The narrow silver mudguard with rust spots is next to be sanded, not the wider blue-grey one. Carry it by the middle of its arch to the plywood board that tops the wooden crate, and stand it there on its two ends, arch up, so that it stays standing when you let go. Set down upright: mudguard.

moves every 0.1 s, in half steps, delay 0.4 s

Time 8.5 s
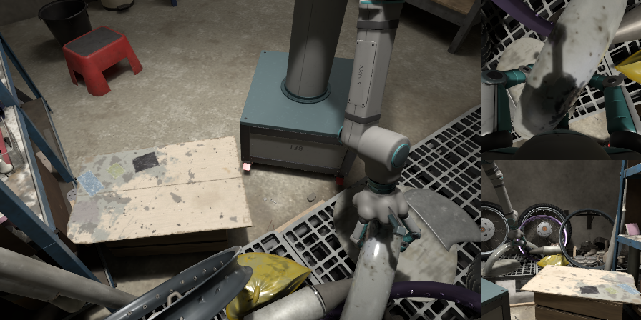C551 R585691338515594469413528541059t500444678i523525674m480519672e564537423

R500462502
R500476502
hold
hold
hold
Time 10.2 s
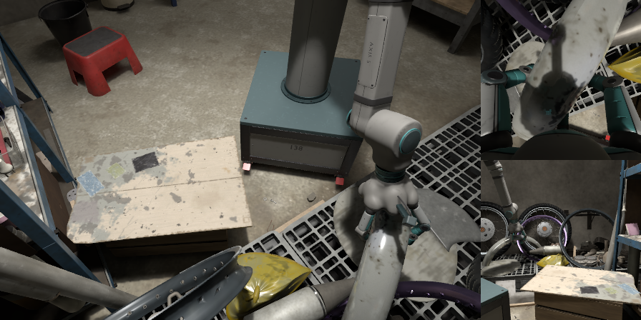C551 R585680337515594470413527541058t500444678i523525673m481519672e565525421

R506414504i495483496
R508404510
R514400518
R518404528
R518416538
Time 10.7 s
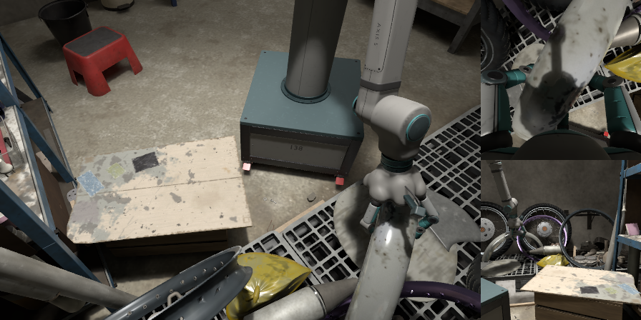C551 R585666337515594469413528541058t500444678i523525673m481519672e566511422

R514434546
R512450552
R506458556
R496462556
R490466558
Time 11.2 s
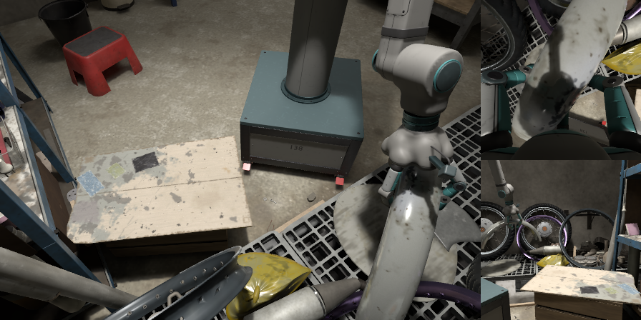C551 R589643345515594469413528541058t500444678i523525673m481519672e569488428

R484468560i496482496
R474466560
R462464562
R452462562
R440460564
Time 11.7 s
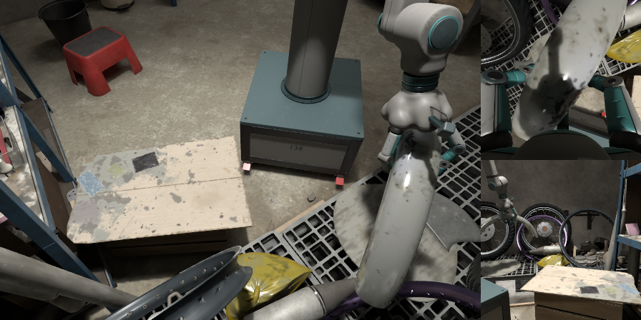C551 R588634360515594469413528541058t500444678i523525673m481519672e569478442

R428458564
R420460560
R414462554500506500500
R410466552500514500500
R408470548500522500500
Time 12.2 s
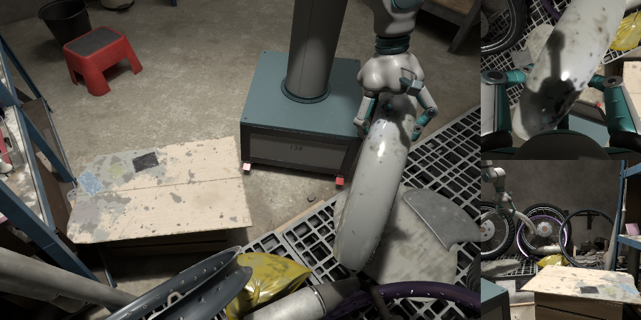C551 R574625377515594469413528541058t500444678i523525673m481519671e562467458

R406474544500526500500
R402478540498526500500
R400484536498526500500
R398488532498528500500
R398492528498528500500
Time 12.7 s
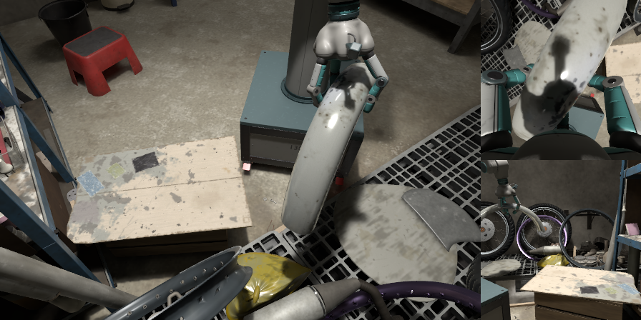C551 R550617390511593466420529552058t500444678i523525673m481519671e554460472

R396496526498526500500
R394502522500524502500
R394506520500520502500
R396512518500514502500
R396516516i497481496m502491498e448530498
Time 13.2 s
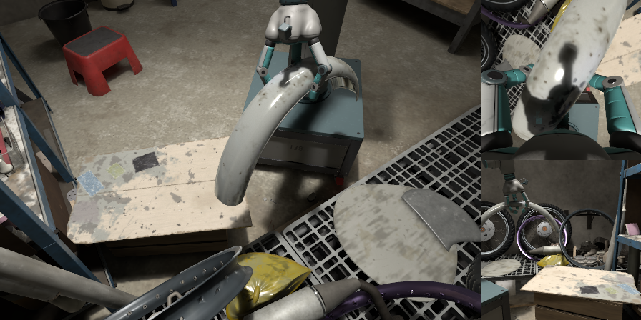C551 R522616399504592462435531569058t500444678i523525673m481519671e546459478

R398522512
R398526512
R402530510498500500500
R402534508e438548494
R406538504e444558502
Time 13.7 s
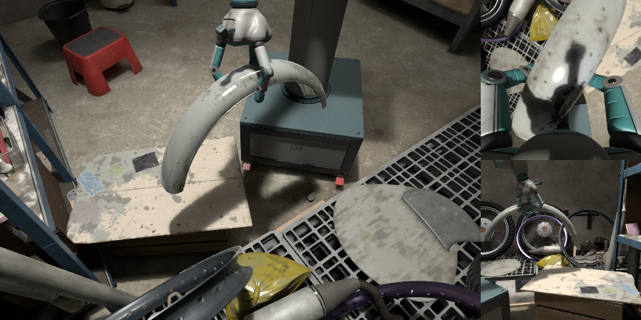C551 R494621403499593462442530576058t500444678i523525673m481519671e532465477

R412540504e446560500
R416540502
R420542500
R424544500
R428546500
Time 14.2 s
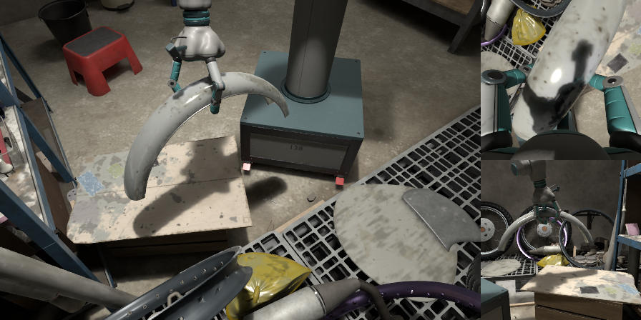C551 R468632405500593462442531575058t500443678i523524673m481519671e515479475

R432544498
R434544496
R438546494
R442548496
R444546496
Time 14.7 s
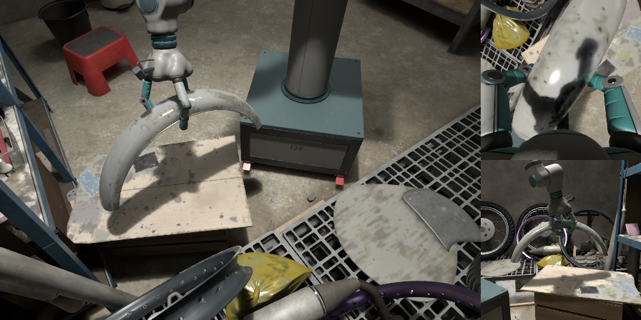C551 R448646405500593462442531575058t500443678i523524673m481519671e500495473

R446544494
R450544492
R456544492
R464536496
R474524496
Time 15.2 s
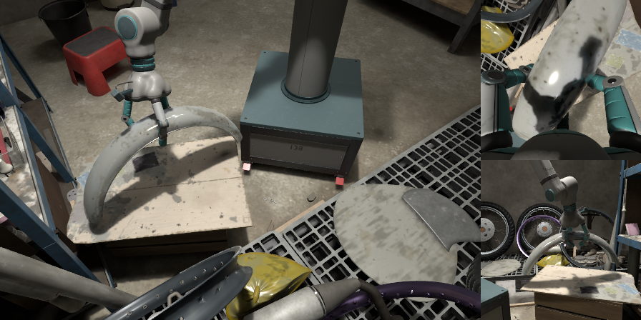C551 R432660403500593462442531575058t500443678i523524673m481519671e490514473

R486510498
hold
Rm501491499
hold
R500496500
